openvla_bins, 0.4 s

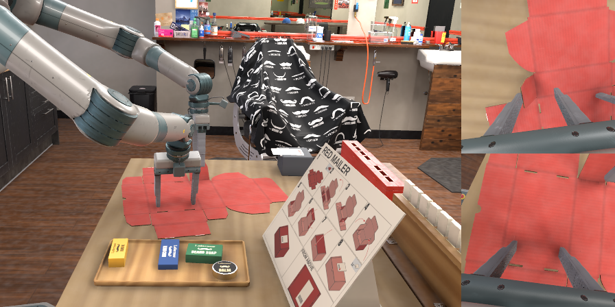R -167 144 1413, -10 83 55, 97 -5 25, 95. L -109 22 1593, -2 97 26, 26 26 -93, 72. Base. Camera 594, 3 -95 -31

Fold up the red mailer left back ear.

128 128 127 128 128 128 191 139 161 94 128 128 128 140 128 128 128
